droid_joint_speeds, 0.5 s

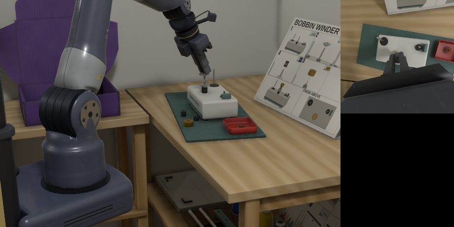R joints -16 29 82 -13 44 -151, 597 121 943, 46 -3 -89, -9 -100 -1, 14. Torso joints 400. Base. Camera -562 -1095 1337, 61 73 -30, 76 -65 -2

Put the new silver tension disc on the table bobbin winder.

[0.01, 0.01, -0.02, 0.01, 0.01, -0.01, 1.00, 0.000, 0.000, 0.000, 0.000]
